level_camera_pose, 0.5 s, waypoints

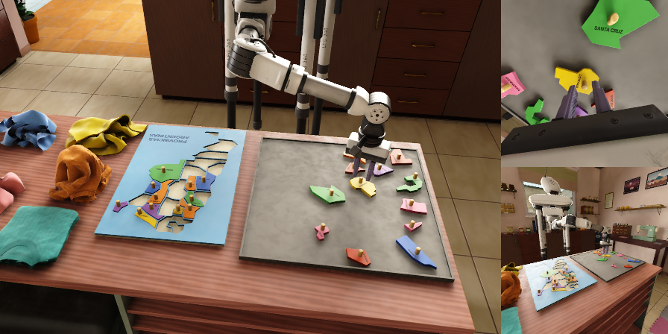R 327 803 934, 0 100 0, -90 0 45, 28. Base. Camera 1631, 0 64 77, 100 -1 0
R582701483500600500410500545028 B500500500

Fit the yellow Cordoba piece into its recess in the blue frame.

R582704483500600500410500545000
